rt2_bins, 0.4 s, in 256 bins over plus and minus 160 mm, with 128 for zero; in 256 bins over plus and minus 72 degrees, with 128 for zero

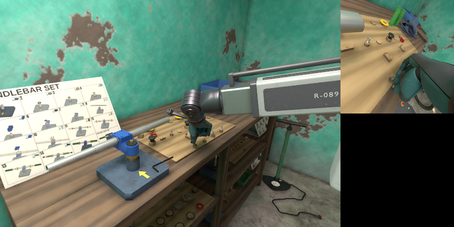R 557 197 35, 0 0 -100, 50 -86 0, 0, tips 18 38 104, 20 55 103, 7 32 76, -8 28 69, -17 30 59. Base. Camera 16 683 433, 78 -52 -36, -55 -84 2

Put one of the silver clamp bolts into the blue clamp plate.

0 128 128 139 128 128 128 255 128 128 128 128 128 128 128 128 126 128 128 126 128 128 127 128 128 128
